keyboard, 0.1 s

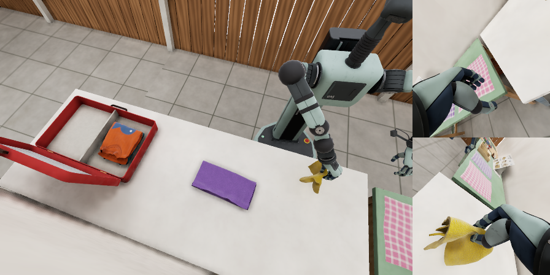R 527 908 323, 1 100 0, 75 0 -66, 7, tips 8 21 104, 18 40 105, 5 41 106, -11 39 103. L 851 917 358, 0 100 0, 12 0 99, 50, tips 12 -8 104, 18 -71 105, 3 -71 105, -11 -71 102. Base. Camera 1082, 0 87 48, 100 0 0

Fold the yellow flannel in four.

R> a9 s4 e3 x7
